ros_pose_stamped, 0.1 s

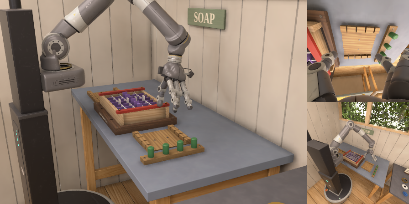R 369 -449 143, -25 -9 -96, -14 -98 13, 114, tips 0 -73 176, 30 125 157, 0 64 178, -30 125 157. Base. Camera -375 -1496 575, 51 80 -31, 84 -54 -2
pose: {position: {x: 0.3688, y: -0.4486, z: 0.1434}, orientation: {x: 0.988, y: -0.078, z: -0.123, w: 0.057}}
gripper: {position: 0.1136}
thumb: {thumb_x: 0.0000, thumb_y: -0.0728, thumb_z: 0.1764}
index: {index_x: 0.0303, index_y: 0.1249, index_z: 0.1569}
middle: {middle_x: 0.0000, middle_y: 0.0642, middle_z: 0.1780}
ring: {ring_x: -0.0303, ring_y: 0.1245, ring_z: 0.1571}
base: {forward: 0.0000, left: 0.0000, turn_left: 0.000}

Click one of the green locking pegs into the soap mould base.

pose: {position: {x: 0.3689, y: -0.4748, z: 0.1433}, orientation: {x: 0.984, y: -0.081, z: -0.143, w: 0.064}}
gripper: {position: 0.0966}
thumb: {thumb_x: 0.0000, thumb_y: -0.0652, thumb_z: 0.1754}
index: {index_x: 0.0303, index_y: 0.1248, index_z: 0.1570}
middle: {middle_x: 0.0000, middle_y: 0.0521, middle_z: 0.1780}
ring: {ring_x: -0.0303, ring_y: 0.1238, ring_z: 0.1578}
